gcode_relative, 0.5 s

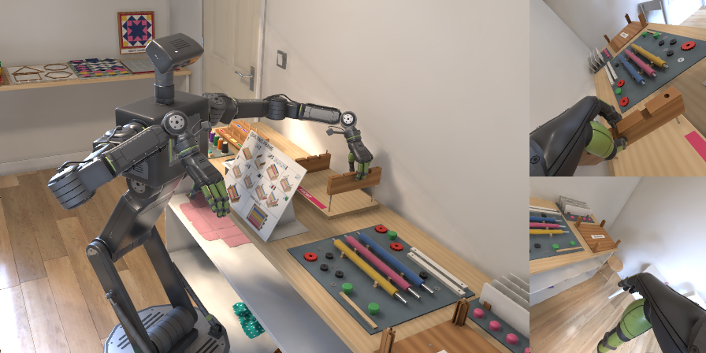R 402 -268 1171, 0 0 -100, 100 -8 0, 96, tips 15 -12 123, 21 106 124, 4 106 125, -13 107 122, -28 104 102. L 509 555 961, 0 1 -100, -88 48 0, 16, tips 15 -30 124, 23 -60 125, 7 -60 124, -10 -43 56, -22 -42 51. Base. Camera 1130 -1258 1857, -44 78 -44, 85 52 6

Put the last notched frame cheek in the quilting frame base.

T2 G91 G1 X-0.4 Y0.1 Z-52.1 A0.0 B0.0 C0.0 S0.9
